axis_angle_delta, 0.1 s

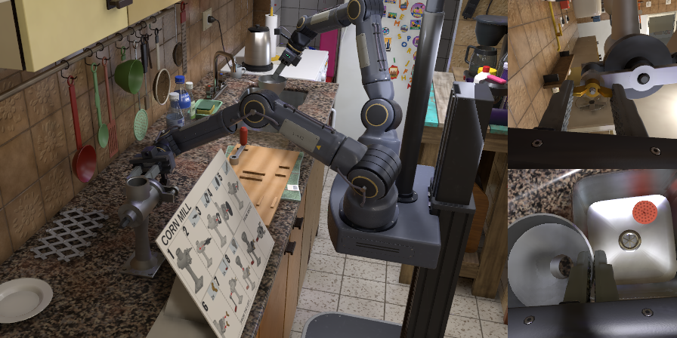R 477 -525 209, 50 7 -86, 1 -100 -8, 4. L 645 339 177, -2 100 0, -98 -2 21, 37. Base. Camera 68 1459 853, 21 -86 -46, -97 -25 3

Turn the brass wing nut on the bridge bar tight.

right position: 0.0 0.0 0.0; rotation: 0.97 -0.26 0.00 0.2; gripper: 0.0
left position: 0.0 0.0 0.1; rotation: 0.61 0.13 0.78 0.1; gripper: 4.8
base: 0.0 0.0 0.0
